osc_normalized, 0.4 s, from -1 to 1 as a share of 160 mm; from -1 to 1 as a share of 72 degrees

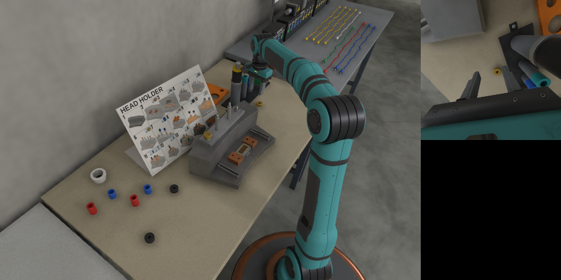R 756 -99 138, 0 0 -100, 91 42 0, 48. Base. Camera -211 488 949, 65 -24 -72, -35 -94 1

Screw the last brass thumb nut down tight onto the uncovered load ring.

[0.146, -0.212, -0.413, -0.003, 0.001, 0.039, 0.13, 0.000, 0.000, 0.000]
